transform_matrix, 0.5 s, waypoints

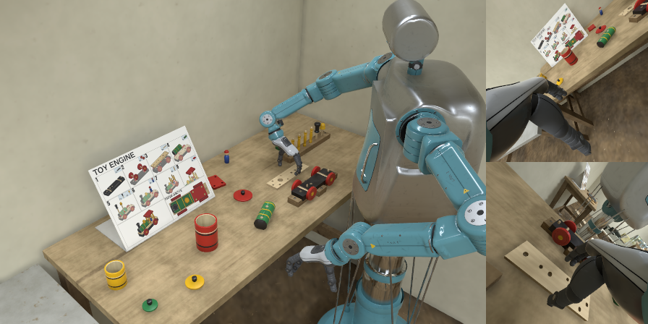R 358 -370 44, 0 0 -100, -81 59 0, 76, tips 15 1 125, 22 92 126, 4 92 126. L 285 376 175, 1 0 -100, -89 45 -1, 96, tips 15 12 123, 21 -106 124, 4 -106 125. Base. Camera 368 1275 1092, 9 -84 -53, -99 -10 -1
right matrix: -0.590 -0.807 0.000 0.358 -0.807 0.590 0.003 -0.370 -0.003 0.002 -1.000 0.044; gripper: 0.076; thumb: 0.015 0.001 0.125; index: 0.022 0.092 0.126; middle: 0.004 0.092 0.126
left matrix: -0.452 -0.892 0.006 0.285 -0.892 0.452 -0.002 0.376 -0.001 -0.006 -1.000 0.175; gripper: 0.096; thumb: 0.015 0.012 0.123; index: 0.021 -0.106 0.124; middle: 0.004 -0.106 0.125
base: 0.000 0.000 0.000

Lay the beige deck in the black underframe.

right matrix: -0.590 -0.808 0.001 0.358 -0.808 0.590 0.001 -0.368 -0.002 0.000 -1.000 0.013; thumb: 0.015 0.001 0.124; index: 0.021 0.092 0.126
left matrix: -0.452 -0.892 0.005 0.285 -0.892 0.452 -0.002 0.375 -0.001 -0.006 -1.000 0.175
